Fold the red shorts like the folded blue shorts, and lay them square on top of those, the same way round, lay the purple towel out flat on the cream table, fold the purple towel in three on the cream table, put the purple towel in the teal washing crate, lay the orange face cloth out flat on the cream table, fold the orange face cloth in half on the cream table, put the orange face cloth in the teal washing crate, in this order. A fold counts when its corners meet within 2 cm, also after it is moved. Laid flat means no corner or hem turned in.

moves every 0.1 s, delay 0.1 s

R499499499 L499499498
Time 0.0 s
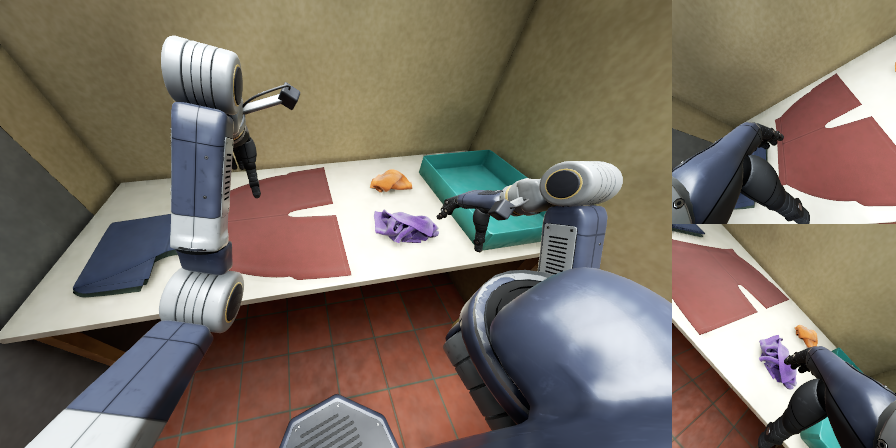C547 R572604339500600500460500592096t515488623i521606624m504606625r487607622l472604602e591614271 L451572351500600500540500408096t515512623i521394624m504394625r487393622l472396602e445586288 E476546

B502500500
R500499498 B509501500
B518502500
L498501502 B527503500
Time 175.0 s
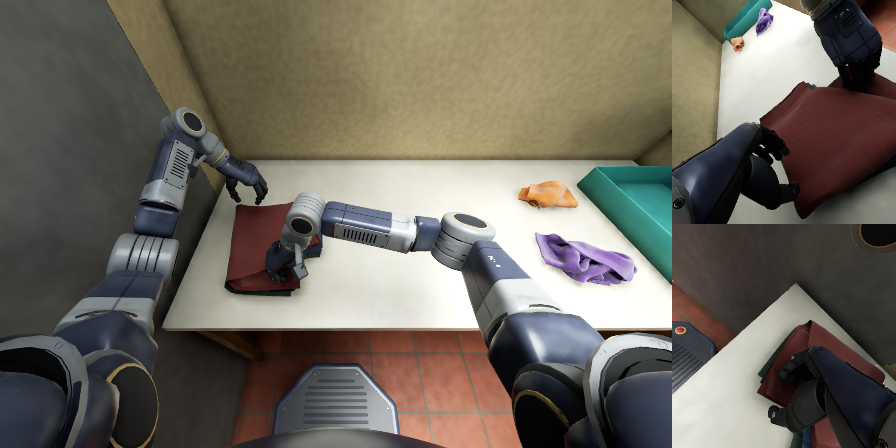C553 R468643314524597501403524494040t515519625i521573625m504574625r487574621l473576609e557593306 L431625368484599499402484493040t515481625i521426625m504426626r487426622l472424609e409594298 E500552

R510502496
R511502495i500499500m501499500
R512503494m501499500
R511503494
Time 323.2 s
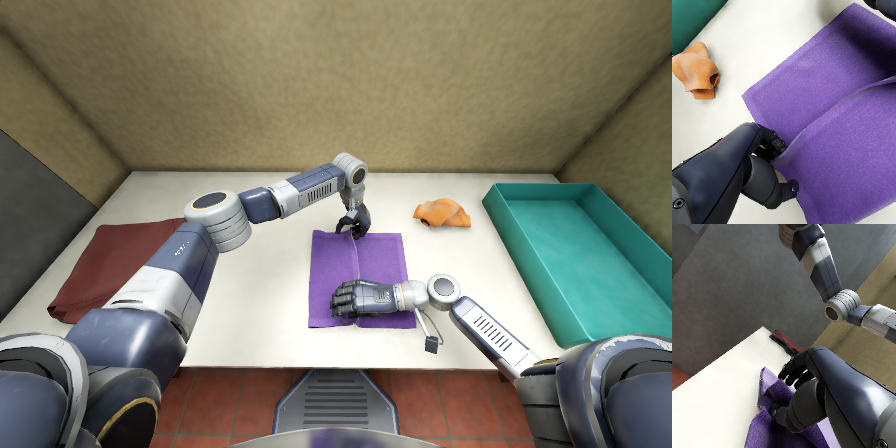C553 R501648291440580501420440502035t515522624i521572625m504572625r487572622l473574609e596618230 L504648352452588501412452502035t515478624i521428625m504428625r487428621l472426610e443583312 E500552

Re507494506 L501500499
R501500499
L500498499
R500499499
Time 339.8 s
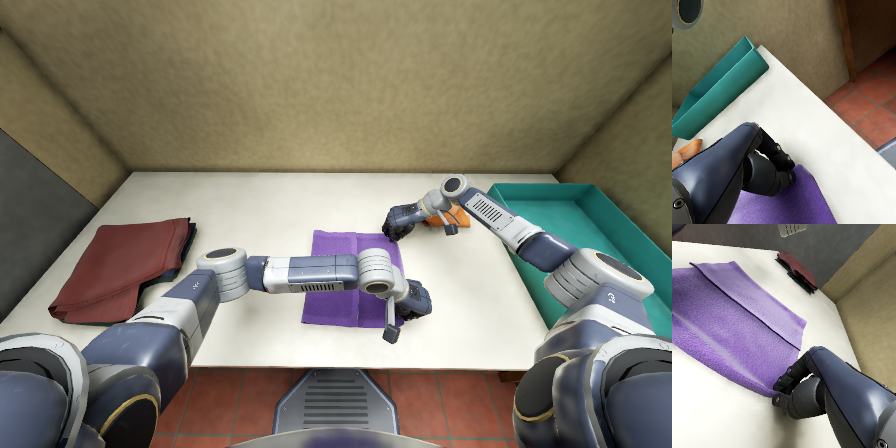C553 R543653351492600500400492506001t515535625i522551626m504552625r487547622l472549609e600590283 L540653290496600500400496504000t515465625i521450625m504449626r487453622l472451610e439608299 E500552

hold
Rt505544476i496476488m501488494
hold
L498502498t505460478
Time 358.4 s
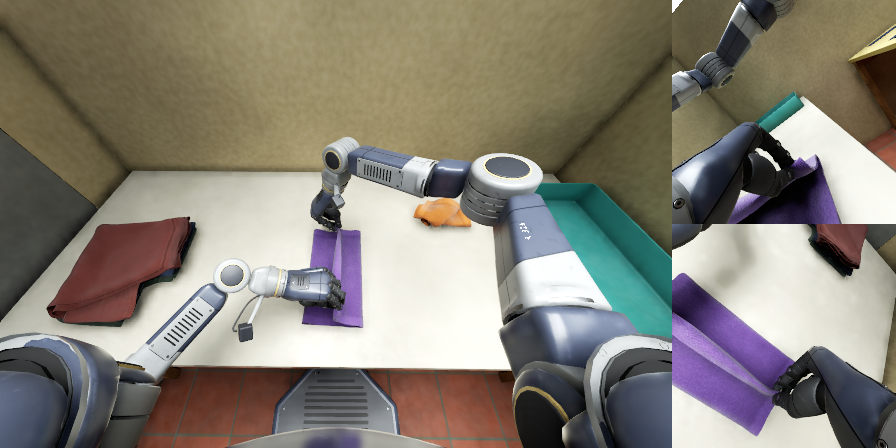C553 R495639352543590499410543502000t515536625i522552626m506552625r487547622l472549609e559567312 L494639293553585499415553501000t515462624i522447626m509447627r487453622l472451609e398621237 E500552

R496510499500500497500 L497511499500500498500
R497509499500500498500 L497509499500500498500
R498506499500499498500e491500500 L498507499500501498500
R499504500 L499505499
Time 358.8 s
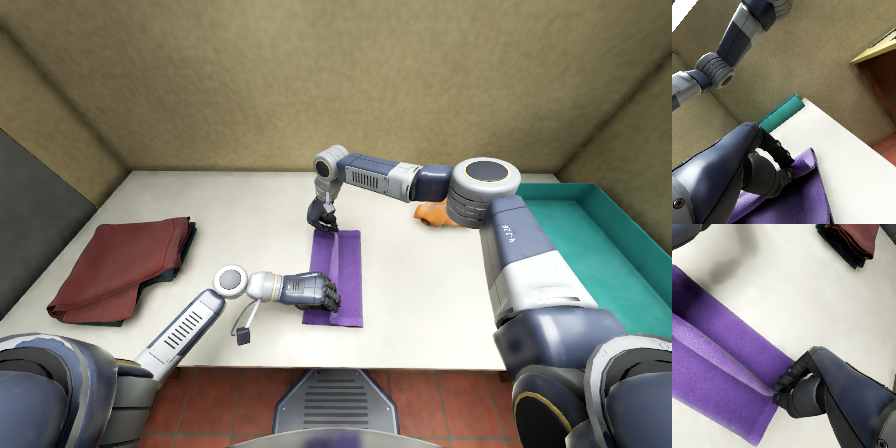C553 R493644352547588499412547502000t515536625i522552626m506552625r487547622l472549609e554568313 L493644293556583499417556501000t515462624i522447626m509447627r487453622l472451609e399621235 E500552

hold
hold
L501500499500500500500
hold
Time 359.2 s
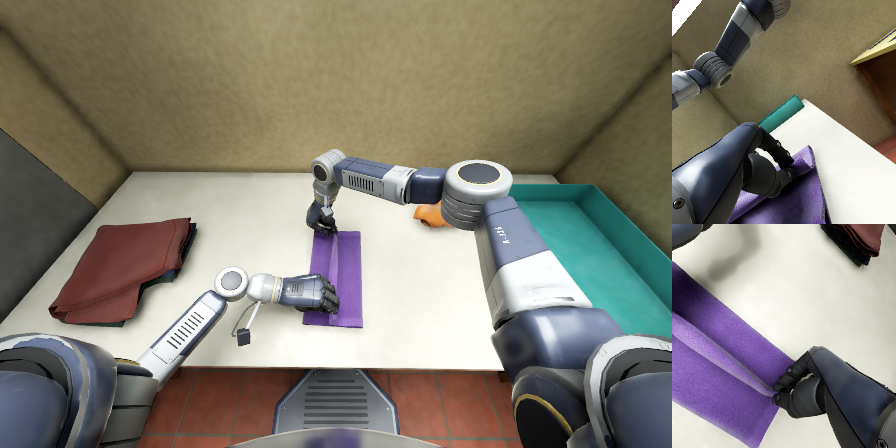C553 R493645352548588499412548501000t515536625i522552626m506552625r487547622l472549609e553569313 L493645293556583499417556502000t515462624i522447626m509447627r487453622l472451609e399622234 E500552

L500499499
R500499499 L499499499
R498499499 L497499499
R496498499 L495498499
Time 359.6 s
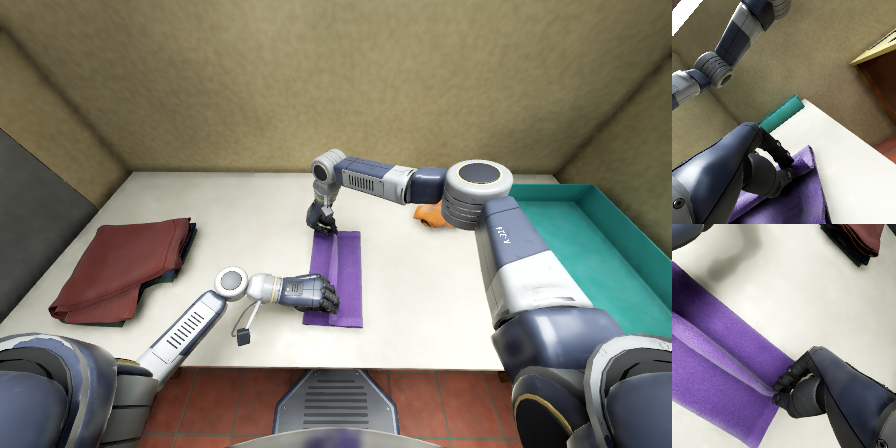C553 R493645352548588499412548501000t515536625i522552626m506552625r487547622l472549609e553569313 L492645293557582498418557502000t515462624i522447626m509447627r487453622l472451609e399622234 E500552

R495497499 L493497499
R494497499 L493497499e493497500
R494498499 L493497499e490494502
R496498499 L494498499e490493503
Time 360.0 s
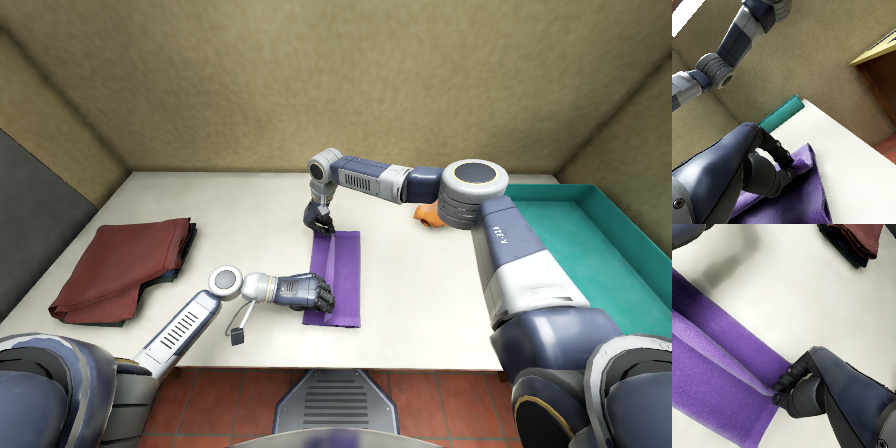C553 R490644352548588499412548501000t515536625i522552626m506552625r487547622l472549609e550569313 L489644293557582499418557502000t515462624i522447626m509447627r487453622l472451609e396619234 E500552

R498498499 L496498499e492494503
Le495497502
hold
hold
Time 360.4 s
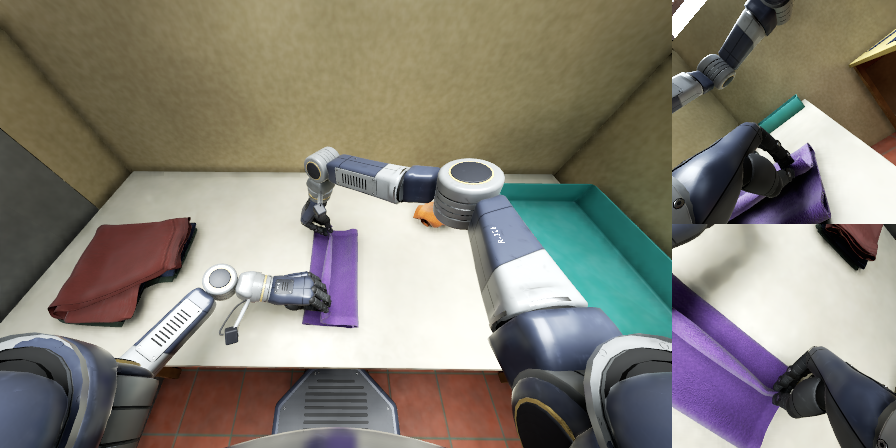C553 R489644352548588499412548501000t515536625i522552626m506552625r487547622l472549609e550569313 L487643293557582499418557502000t515462624i522447626m509447627r487453622l472451609e394618235 E500552

hold
hold
L501500499
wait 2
Rl500501500 Lt505463481i497523489
R500499499t503530486i498486494m499497497r499506500l498506501 Lt503475488i498513493m496507495r500494501l498494501
Rt500504497i499507500m498511500r499516501l498517501 Lt500499498i499492500m497493499r499484501l498483501
Rt499484500i499519500m499518501r500524500l499524500 Lt500517501i499486499m498485499r499476500l500476500
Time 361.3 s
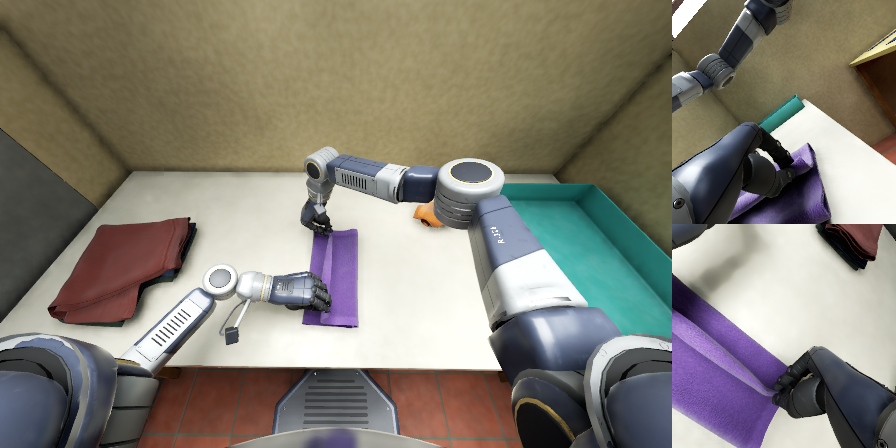C553 R489644352548588499412548501002t515537625i523553626m505555625r486553622l471555610e550569313 L487643293557582498418557502002t515461623i522444626m506444626r487447623l470445610e394618235 E500552

Rt500480500i499520500m499515500r501517500l501520499 Lt500521501i499482499m498480499r500483499
Rt500480500i499518498m500515500r501508499 Lt500521501i500483499m498483499r501492499
Rt500492499i499508499m500508500r501506499l502505499 Lt500508500i500491500m498492500r501494499l501494499
Rt500499499i499502499m500504500 Lt500501500i500498500m500499500
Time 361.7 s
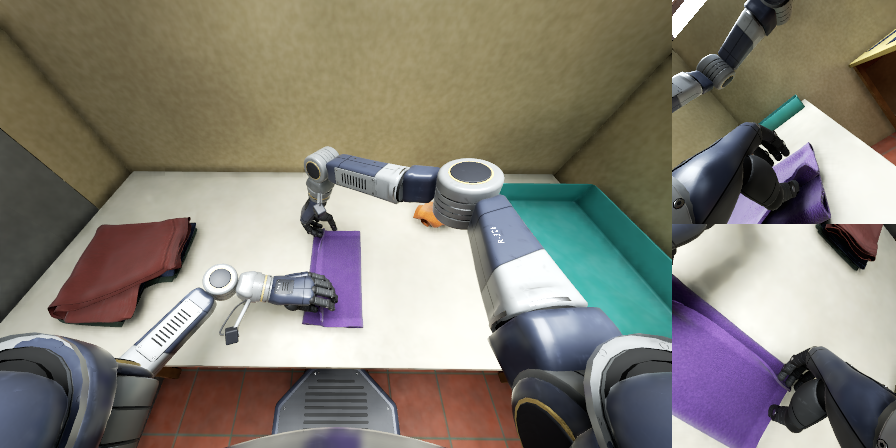C553 R489644352548588499412548501041t515518624i521575625m504574625r487571622l472575609e550569313 L487643293557582498418557502043t515482624i521425625m504424625r487429622l472426609e394618235 E500552

Rr500504500
Rt500501500i500499500
Lm500501500
R500500499 L501500499
hold
R500500499 L500500499
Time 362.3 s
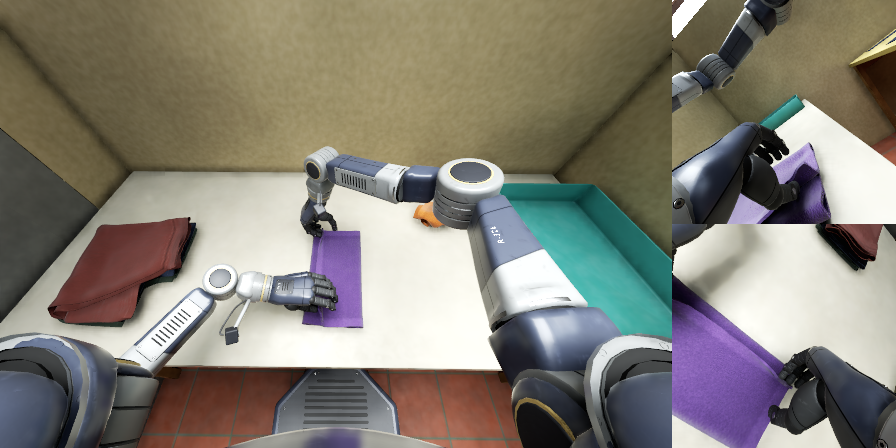C553 R489644352548588499412548501040t515519624i521574625m504574625r487575622l473576609e549569313 L487644293557582498418557502040t515481624i521426625m504426625r487426621l472423609e394618235 E500552

R500501499 L500501499
R499501499
L500500499
R500500499 L500500499
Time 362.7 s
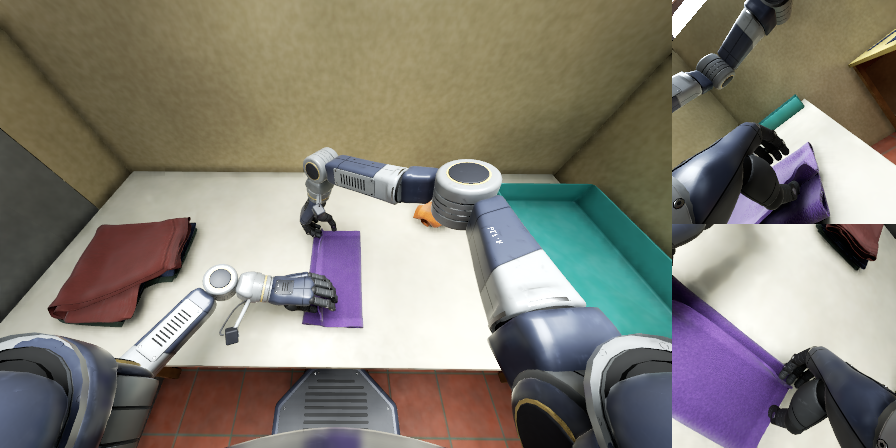C553 R488644352548588499412548501040t515519624i521574625m504574625r487575622l473576609e549569313 L487644293557582498418557502040t515481624i521426625m504426625r487426621l472423609e394618235 E500552

R500500499
R500500499
R500500499
L500500499
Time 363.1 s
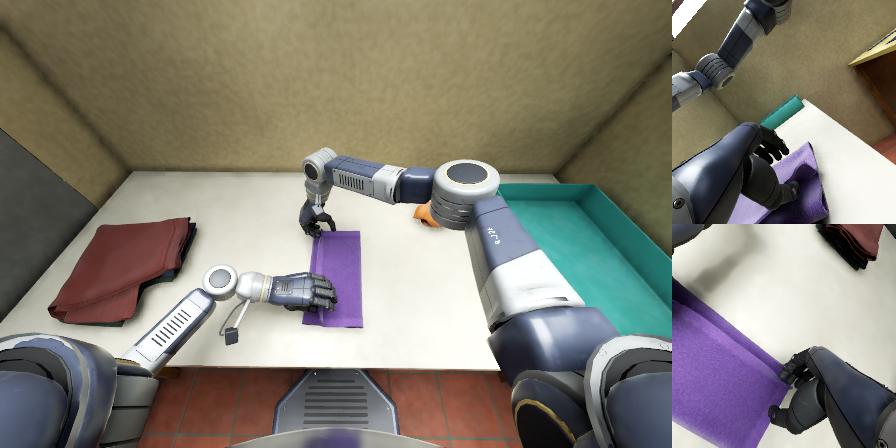C553 R488645352548588499412548501040t515519624i521574625m504574625r487575622l473576609e548569313 L487644293557582498418557502040t515481624i521426625m504426625r487426621l472423609e394618235 E500552

hold
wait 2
R499499499 L499499499
R497499499 L497499499
R495499499 L495499499
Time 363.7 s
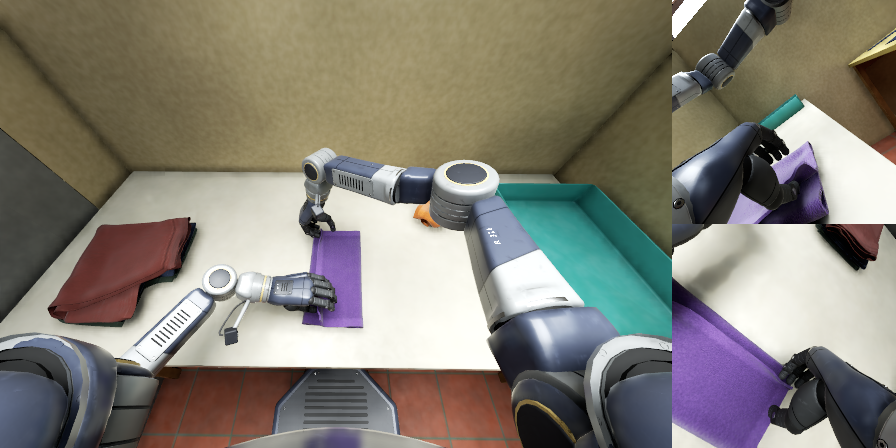C553 R487645352548588499412548501040t515519624i521574625m504574625r487575622l473576609e548569313 L486644293557582498418557502040t515481624i521426625m504426625r487426621l472423609e393617234 E500552

R494499499 L494499499
R492498499 L492498499
R491498499 L490498499
R489497498 L488497499
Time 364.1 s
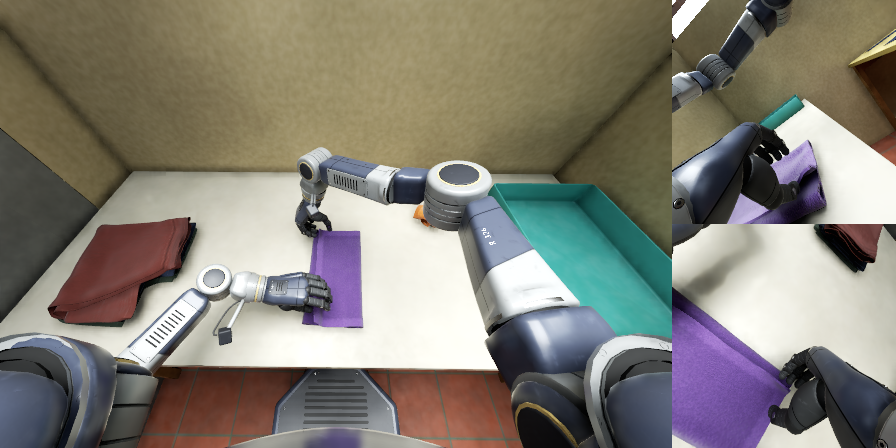C553 R484644352548588499412548501040t515519624i521574625m504574625r487575622l473576609e544570313 L483644293557582499418557502040t515481624i521426625m504426625r487426621l472423609e392616232 E500552

R488496499 L487496499
R487495499e486496498 L487496499500500501500
R488495499500501502500 L487495499500500503500
R489493499500501504500 L488493499500500505500
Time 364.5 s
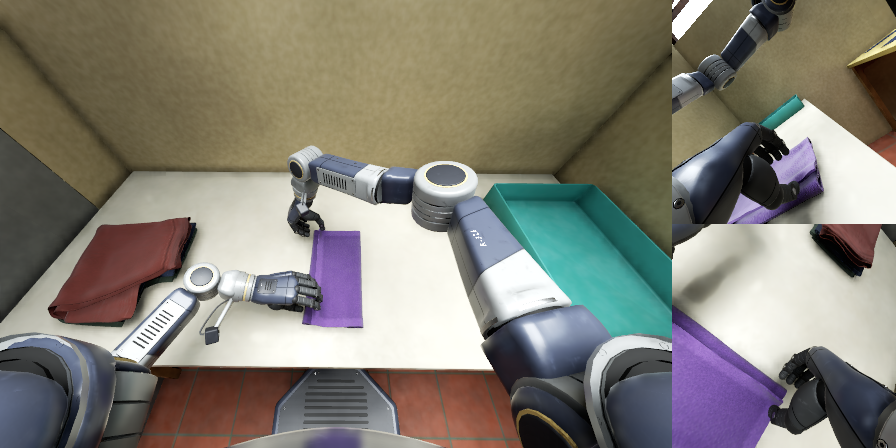C553 R478643352548588499412548501040t515519624i521574625m504574625r487575622l473576609e539569313 L477642293556583499417556502040t515481624i521426625m504426625r487426621l472423609e390614231 E500552

R490492499500500506500 L489493499500500506500
R491492499501499507500 L491493499500500506500
R493493499500500506500 L492493499500500505500
R495493499500500505500 L493494499500500504500
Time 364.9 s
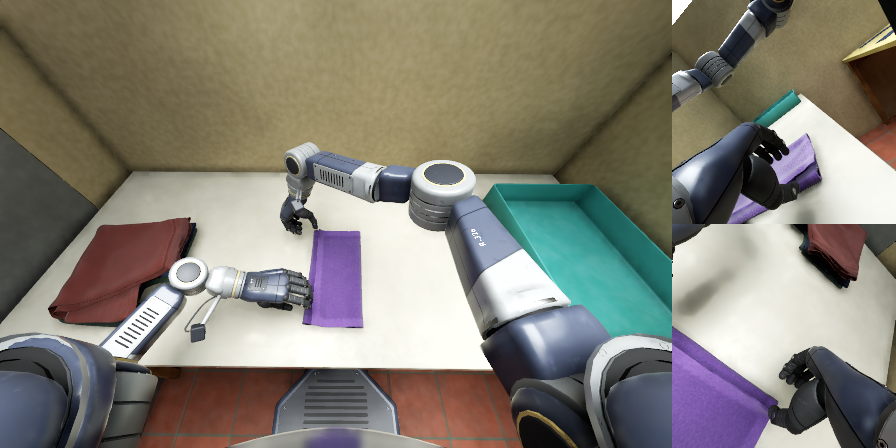C553 R473640352540592500408540501040t515519624i521574625m504574625r487575622l473576609e540569313 L471640293548587499413548501040t515481624i521426625m504426625r487426621l472423609e387610231 E500552

R496494499500500504500 L495495499500500504500
R497495499 L497496499
R498497499500500502500 L498496499500500502500
R499498499 L499498499500500501500
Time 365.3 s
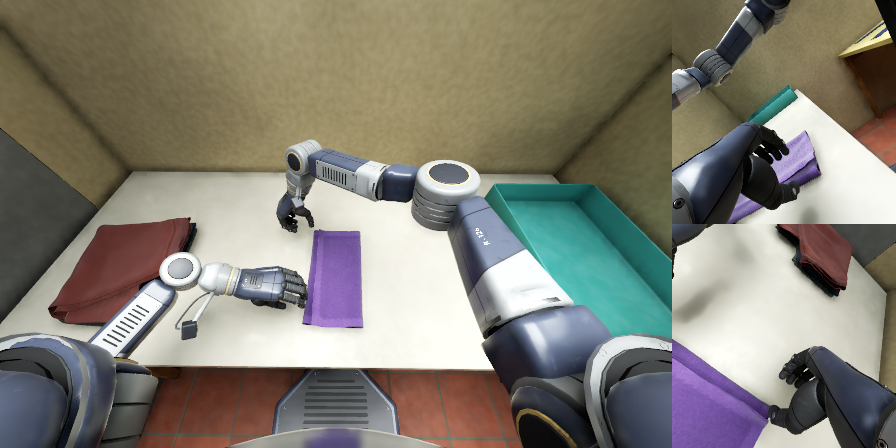C553 R471638352535594499406535502040t515519624i521574625m504574625r487575622l473576609e541569313 L469638293544590499410544501040t515481624i521426625m504426625r487426621l472423609e385608232 E500552

hold
R501499499
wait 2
R503499499 L503499499
R506499499 L506499499
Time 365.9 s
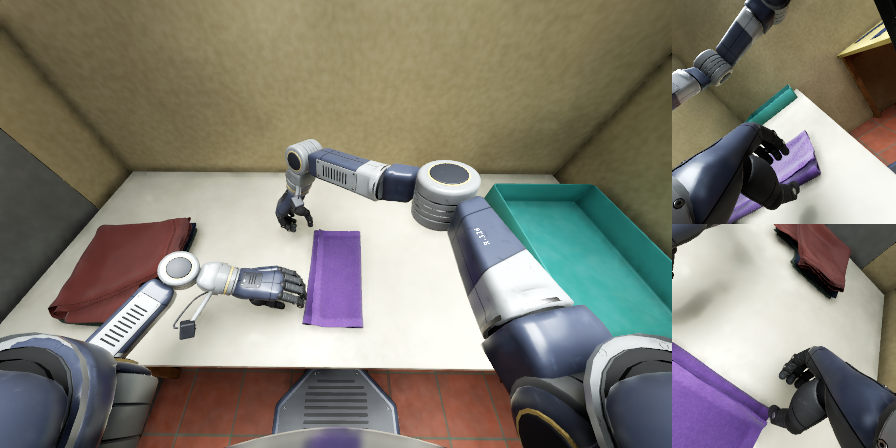C553 R470638352534594499406534501040t515519624i521574625m504574625r487575622l473576609e541569313 L469637293544590499410544502040t515481624i521426625m504426625r487426621l472423609e385608232 E500552

R510499498 L509500499
R512500498 L512500498e499501507
R514500499e512496501 L514500498
R517500499e514497501 L516500498
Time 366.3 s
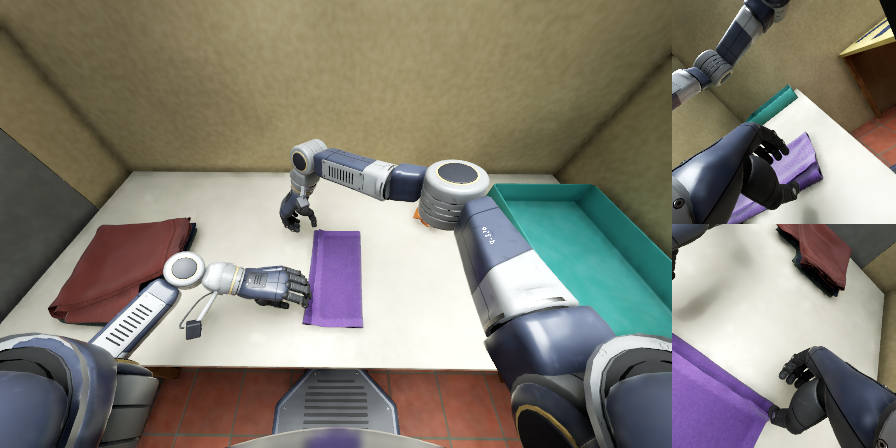C553 R475638352534594499406534501040t515519624i521574625m504574625r487575622l473576609e546568313 L473637293544590499410544502040t515481624i521426625m504426625r487426621l472423609e385608235 E500552

R519500498e518498500 L519499498
R521500497e518501500 L521500498
R522500498e519502499 L522501498
R522501498e518500499 L521501498
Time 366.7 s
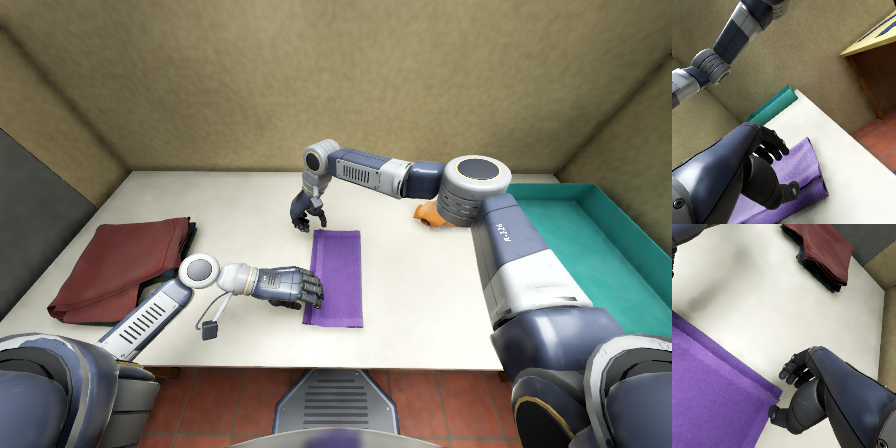C553 R483638352534594499406534502040t515519624i521574625m504574625r487575622l473576609e555568313 L481638293544590498410544502040t515481624i521426625m504426625r487426621l472423609e387611239 E500552

R521502498 L520501498
R520501499 L520501498
R520502499 L520502498
R520502499 L519503499
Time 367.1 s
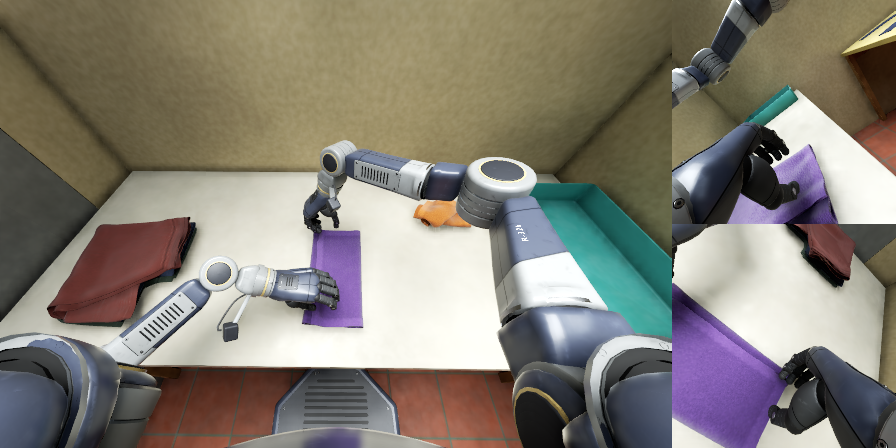C553 R492638351534594499406534502040t515519624i521574625m504574625r487575622l473576609e563568312 L490638292544590499410544502040t515481624i521426625m504426625r487426621l472423609e389614245 E500552

R520503499 L519503499
R520504499 L519503498
R520506499 L519506498
R519508498e514502495 L519509498
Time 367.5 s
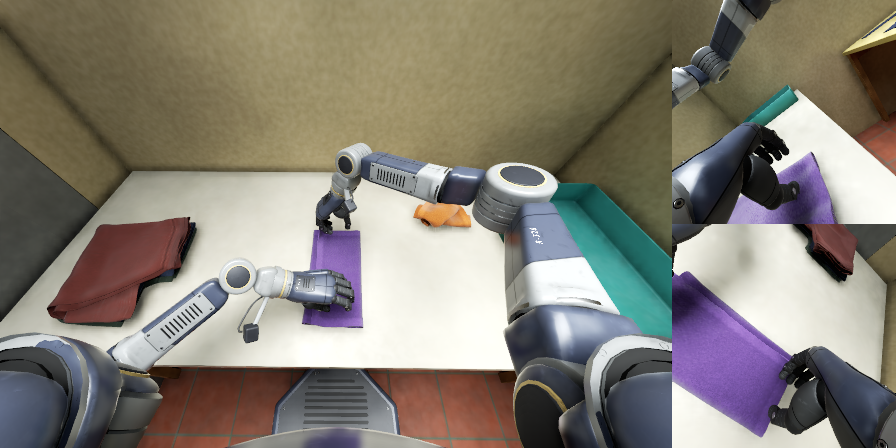C553 R501640351534594499406534502040t515519624i521574625m504574625r487575622l473576609e570569310 L498640292544590499410544502040t515481624i521426625m504426625r487426621l472423609e393617249 E500552

R515510498 L514511498
R509510499 L508511498
R504510499 L504510499
R502509500 L502509499
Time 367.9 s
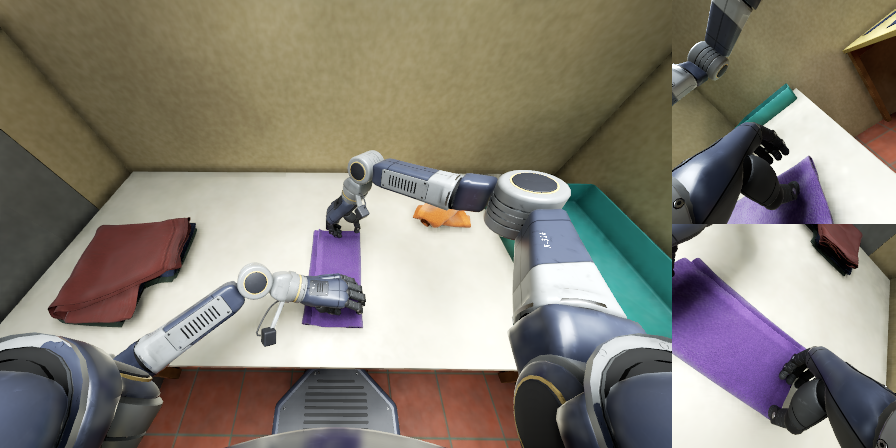C553 R506645351534594499406534502040t515519624i521574625m504574625r487575622l473576609e573572308 L503645291544590499410544501040t515481624i521426625m504426625r487426621l472423609e396619250 E500552

R501508499 L500508500
R500506499 L500506500
hold
hold
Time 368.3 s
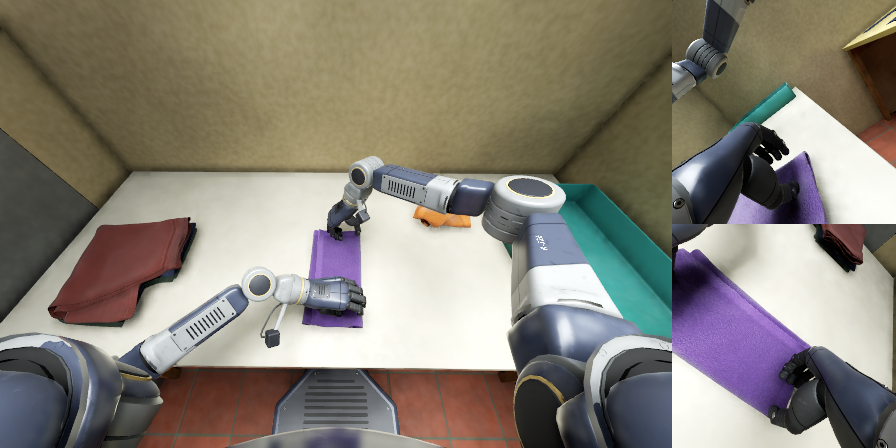C553 R506649351534594499406534502040t515519624i521574625m504574625r487575622l473576609e572573308 L504648291544590499410544502039t515480624i521426625m504426625r487426621l472423609e396620250 E500552

R501500499
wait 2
Ri501501501m500500501
R500500499 Lt500501500
R499500499 L499500499
R498500499 L497500499
R497500499i500501500m500501500 L497500499
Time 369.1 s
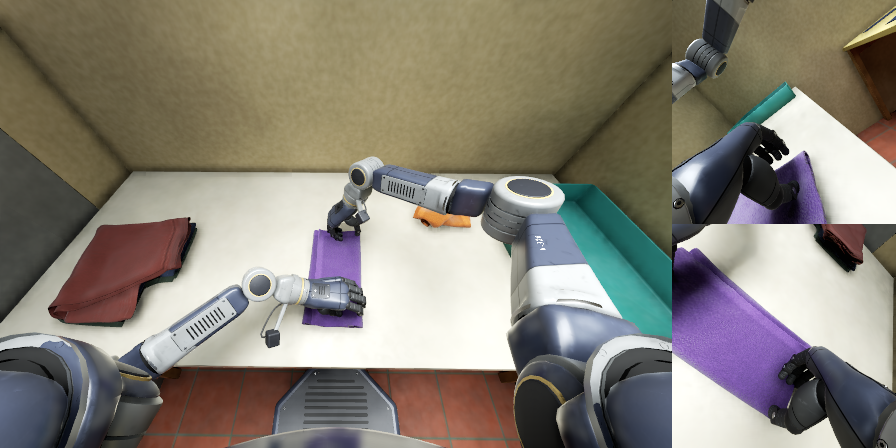C553 R506649351534594499406534502039t515519624i521573626m504573626r487575622l473576609e572573308 L503648291544590499410544502039t515480624i521426625m504426625r487426621l472423609e396619249 E500552

R496500499 L497500499
R496500499 L496500499t500502501
R496499499 L496500499
R497499499m500502500 L497500499t500503501
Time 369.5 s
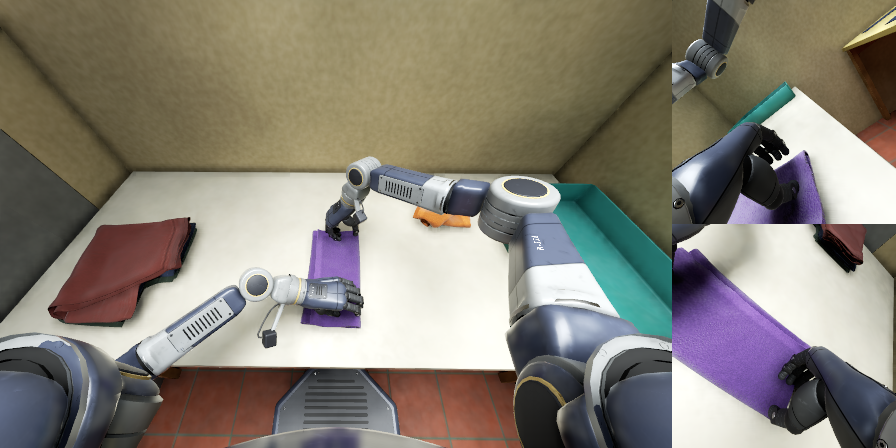C553 R504649351534594499406534501039t515519624i521573626m504573625r487575622l473576609e571574309 L502648291544590499410544501038t515479624i521426625m504426625r487426621l472423609e395619248 E500552

R497500499 L497500499
Ri500502499
hold
Lt500503500
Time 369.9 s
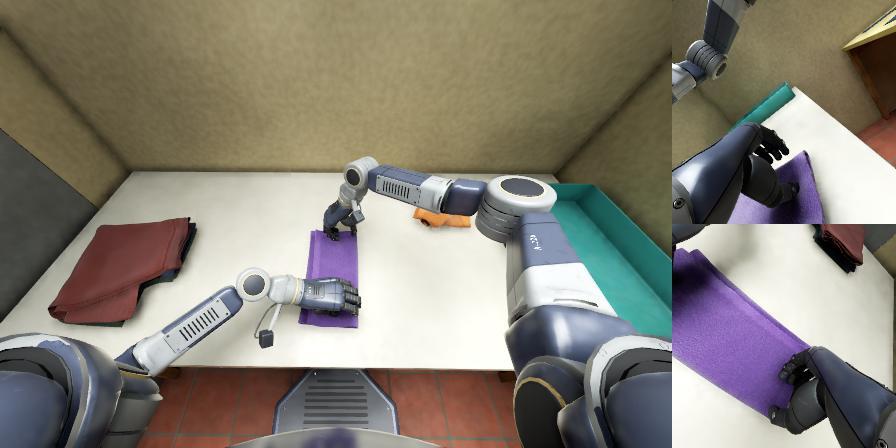C553 R503649351534594499406534502040t515519624i521573625m504574625r487575622l473576609e570574309 L501648291544590499410544502039t515480625i521426625m504426625r487426621l472423609e395618248 E500552

Ri500502500
R500499499t500503501i500499501m500498501r500498500l500498500 Lt500500499i500503500m500502500r500502500l500503500
R500498499t500504500i500500501m500499500r500495500l500496500 L500498500t500494499i500502500m500501500r500506500l500506500
R500496499t501514497i500494499m500496499l500495500 L500496499t500499500i500502500m500502500r500502500l500502500
R500494499t500504500i500499500m500498500l500497500 L500494499t500495500i500502500r500505500l501504500
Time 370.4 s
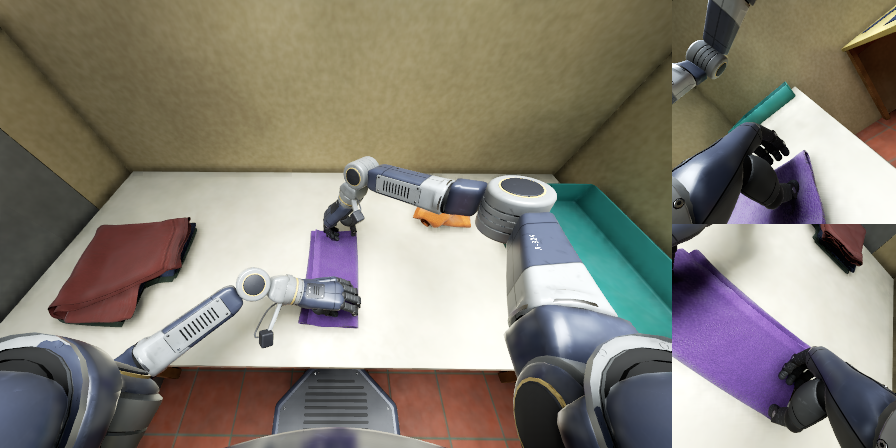C553 R503648351534594499406534501036t515522624i521573625m504573625r487571622l473574609e570573309 L501648292544590499410544502034t515477624i521428625m504427625r487429621l472427609e395618248 E500552

R500492499t500498500i500499500m500499500r500502500l500501500e500493501 L500492499t500501500i500501500r500498500l501498500
R499492500r500502500 L499492499500500501500t500501500
R498493500500500501500 L498494499500500502500i500499500l500498500
R496495499500500506500 L497496499500500506500
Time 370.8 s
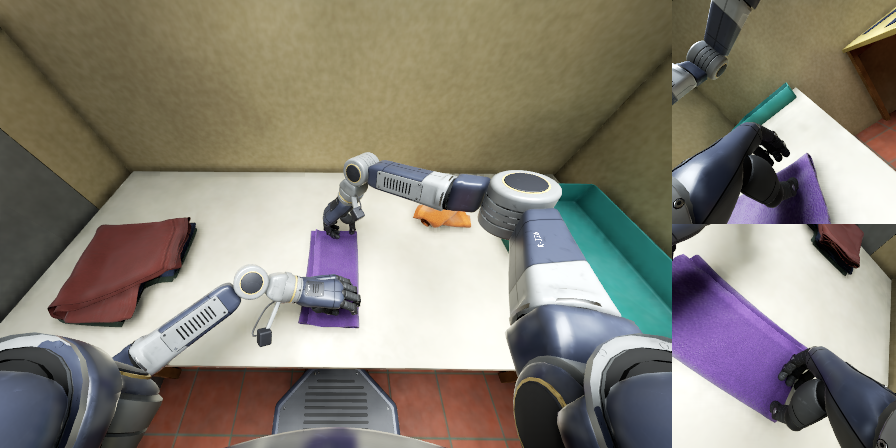C553 R503645351534594499406534501033t515523624i521571625m504571625r487572622l473573609e570571309 L500645291543590499410543502033t515477624i521429625m504428625r487428621l473426609e394617249 E500552

R496497499501501510500 L496498499500500510500
R495499499501501511500 L495499499501501511500
R493500499500500511500 L493499499501501512500
R490499499500500511500 L490499499500500512500
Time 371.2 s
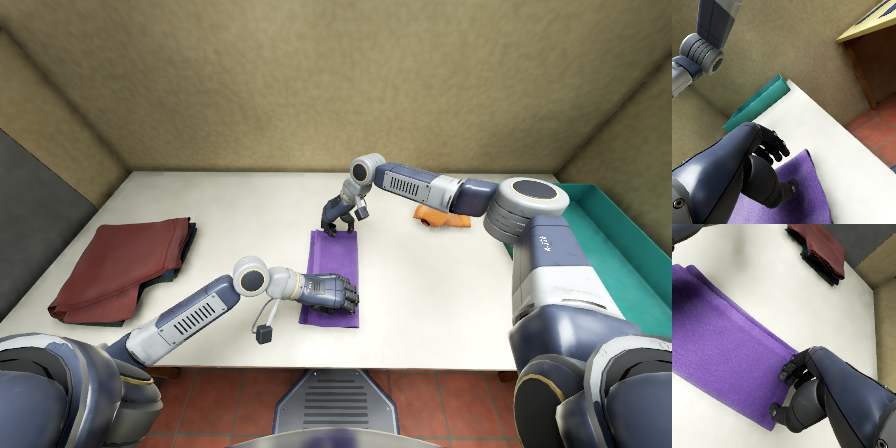C553 R500644351520598500402520502034t515523624i521571625m504571625r487572622l473574609e575576307 L497644292529596499404529503034t515477624i521428625m504428625r487428621l473426609e392614257 E500552

R488499500500501511500 L488499500500500512500
R487499499500501511500 L486499500500501512500
R486500499500501511500e501512496 L485500500500501512500
R485500499500500510500 L486500499500500511500
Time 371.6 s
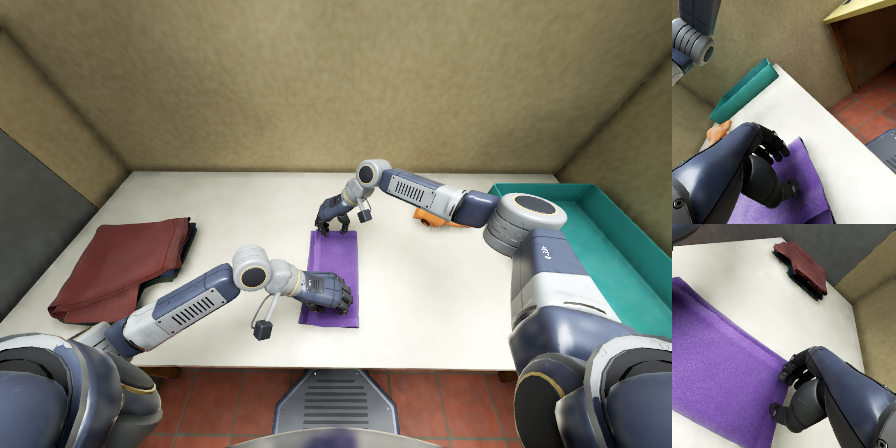C553 R494644351504600500400504503034t515523624i521571625m504571625r487572622l473574609e577582304 L491644292511599499401511503034t515477624i521428625m504428625r487428621l473426609e391610264 E500552

R486500500500500509500 L487500499501500509500
R487499499501500508500 L488500499500500508500
R489499498501500506500 L489500500500500507500
R492499499500500504500 L492500499500501505500
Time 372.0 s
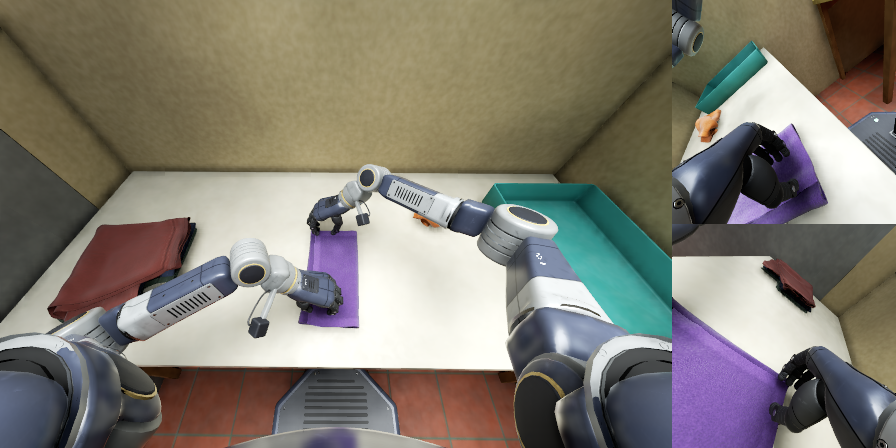C553 R487644351490600501401490503034t515523624i521571625m504571625r487572622l473574609e576587303 L484644292497600500400497503034t515477624i521428625m504428625r487428621l473426609e390607268 E500552

R495500499500500503500 L495500499500501503500
R497500499 L497500499
hold
hold
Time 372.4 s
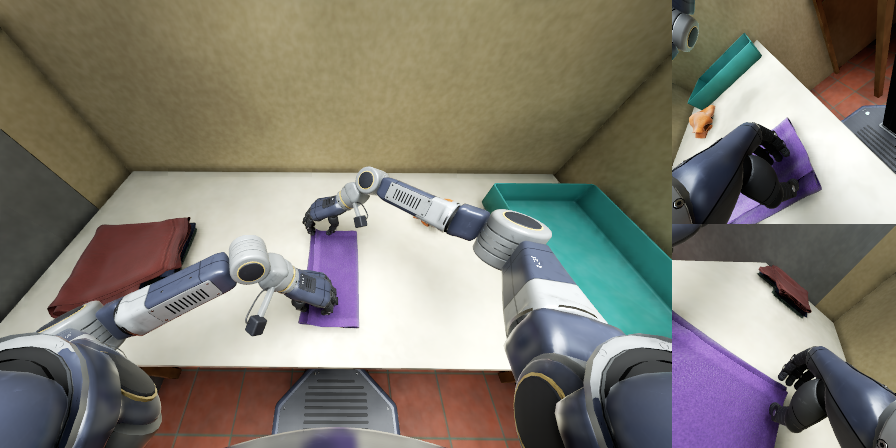C553 R484644351487599501401487503034t515523624i521571625m504571625r487572622l473574609e575588303 L482644292493600500400493504034t515477624i521428625m504428625r487428621l473426609e389606269 E500552

R501499499
hold
R501501499 L501502499
R500504499 L500504499500500499500
R500506499 L500506499500500498500
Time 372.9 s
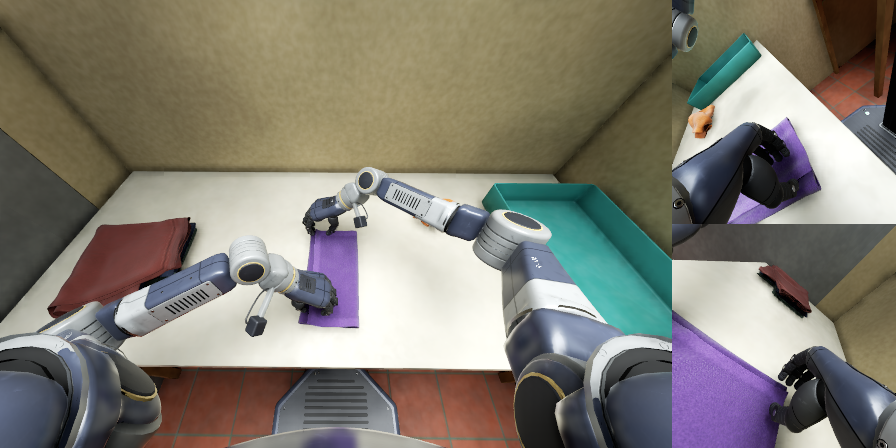C553 R485645352487599501401487503034t515523624i521571625m504571625r487572622l473574609e574589303 L482645292494600500400494504034t515477624i521428625m504428625r487428621l473426609e389606268 E500552

R499508499 L500508498500500497500
R499509499 L500510498500499497500
R500508499 L499509499500499497500
R500506499 L500507499500500497500
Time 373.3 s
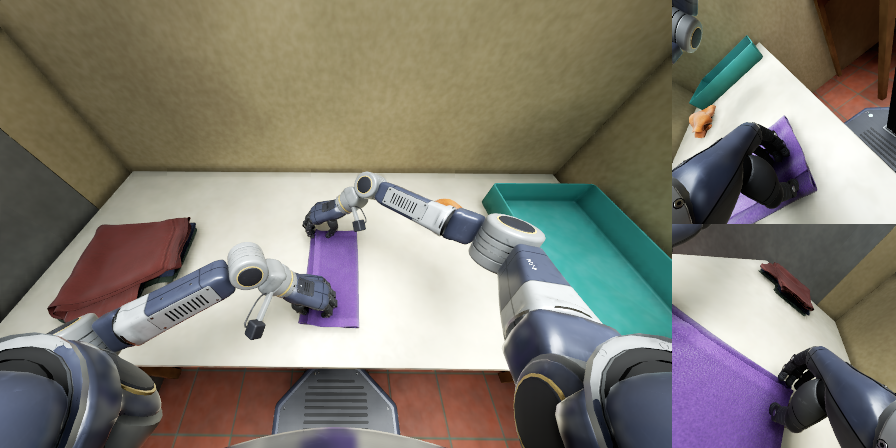C553 R484649352487599501401487503034t515523624i521571625m504571625r487572622l473574609e573591302 L482649292499600499400499503034t515477624i521428625m504428625r487428621l473426609e388608263 E500552

R500504499 L500505498
R500502499 L500503499
hold
Rt500499501
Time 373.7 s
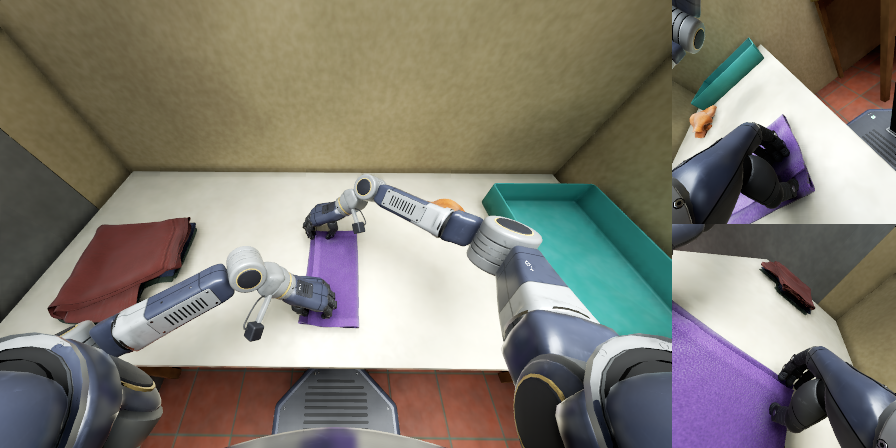C553 R484650352487599501401487503034t515522624i521571625m504571625r487572622l473574609e573592302 L482651292500600499400500503034t515477624i521429625m504428625r487428621l473426609e388608261 E500552

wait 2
R502500499t500505500i500496500m500496500r500495500l500495500 L501500499t500496500i500504500m500505500r500505500l500505500
R503501499t500506500 L502500499
R503501499i500496500m500495500r500495500l500495500 L503500499t500496500i500504500m500505500r500505500l500505500
R503500499t500505500i500496500m500495500r500495500l500495500e501498501 L503500499t500496500i500505500m500505500r500505500l500505500
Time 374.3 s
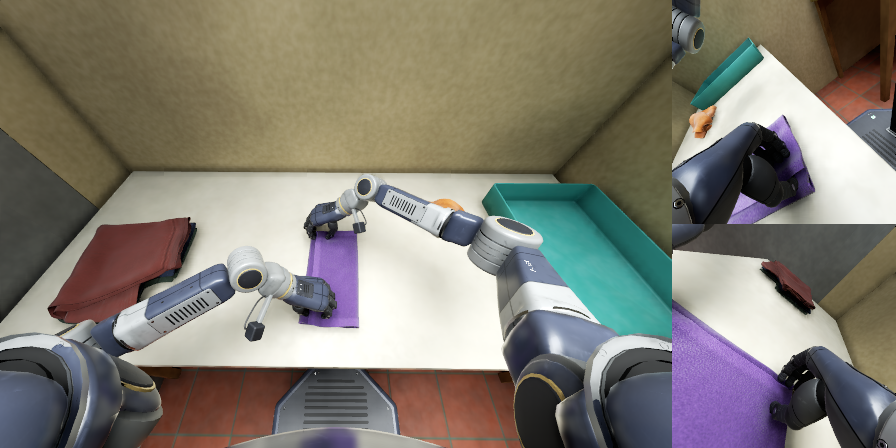C553 R485650352487599501401487503026t515527625i521568625m504567625r487567622l473569609e573592302 L483651292500600499400500504026t515474624i521432625m504433625r487432621l472431609e388608262 E500552

R503500499t500505500i500496500r500495500 L503500499m500505500r500505500l500505500
Rt500505500i500496500m500495500r500495500l500496500 L503500499t500497500i500504500m500505500r500505500l500505500
R502501499t500505500i500496500m500495500r500495500l500496500 L502500499t500496500i500505500m500505500r500505500l500505500
R503500499t500506499i500496500m500495500r500495500l500496500 L502500499m500505500r500505500l500505500
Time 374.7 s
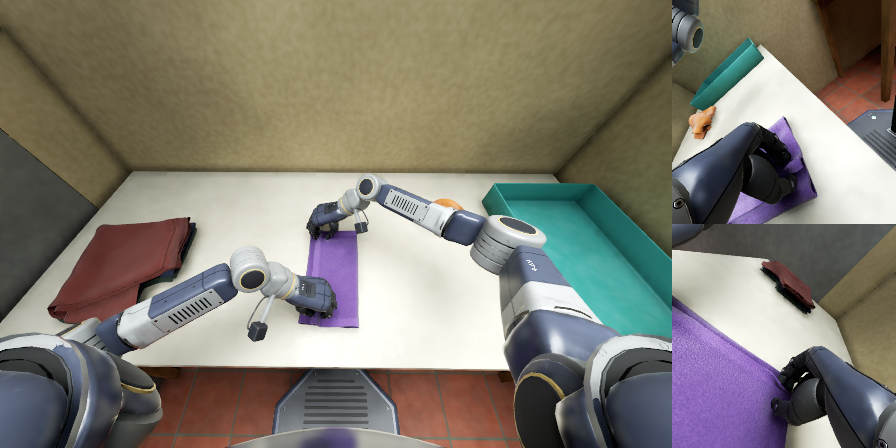C553 R486650352487599501401487503017t515531625i521564625m504562625r487562622l473564609e574591302 L484651292500600499400500503019t515471624i521437625m504438626r487438621l472436609e389609263 E500552

R503500499t500506499i500496500m500495500r500494500l500496500 L503500499t500496500i500505500m500506500r500505500l500505500
R503500499t500505500i500495500m500495500r500494500l500496500 L503500499t500496500i500505500m500506500r500505500l500505500
R502500499t500504500i500495500m500495500r500494500l500496500 L502500499t500496500i500505500m500506499r500505500l500505500
R502500499t500504500i500495500m500494500r500494500l500496500 L502500499t500496500i500505500m500506499r500505500l500505500
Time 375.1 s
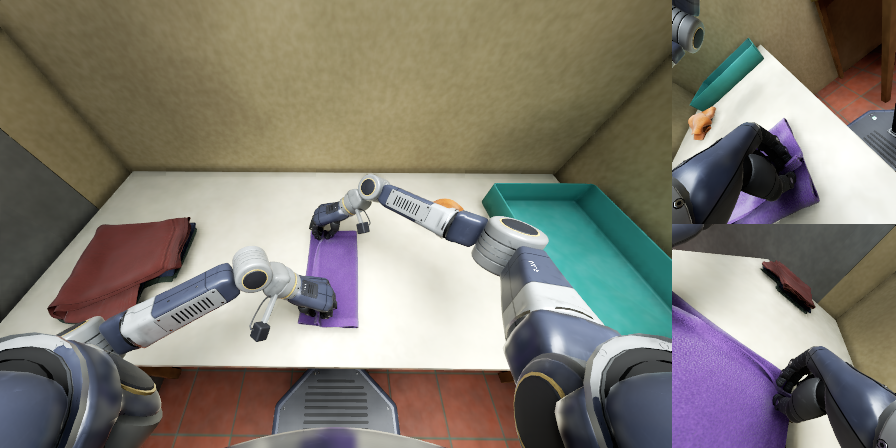C553 R487650352487599501401487503007t515536625i521559626m504558626r487555622l473559609e575591301 L485651292500600499400500504008t515466624i521443625m504444626r487444622l472443609e390609264 E500552

Rt500506500i500494500m500493499r500494500l500496500 Lt500495500i500505500m500506499r500505500l500505500
Ri500493500m500493499r500495499l500496500 Lt500494500i500506500m500505500r500505500l500505500
Rt500505499i500492499m500492498l500496500 Lt500493499i500507499m500506499r500506500l501505500
Rt500503498i499490497m500494498l500496500 Lt500495499i500508498m500506499
